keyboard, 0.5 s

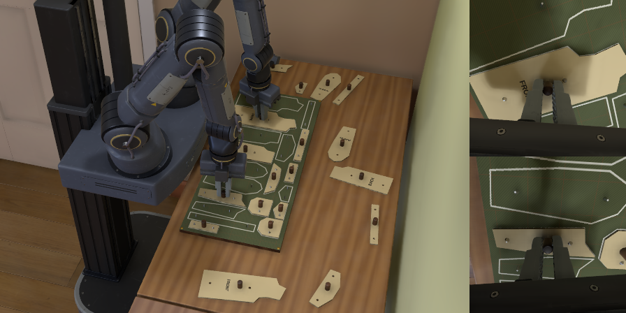R -22 1261 1213, 0 100 0, 99 0 -12, 11. L 84 1261 1524, 8 99 11, 79 0 -62, 11. Base. Camera 1294, 0 68 73, 100 0 0

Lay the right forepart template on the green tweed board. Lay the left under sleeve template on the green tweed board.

R> z19 L> w1 z19
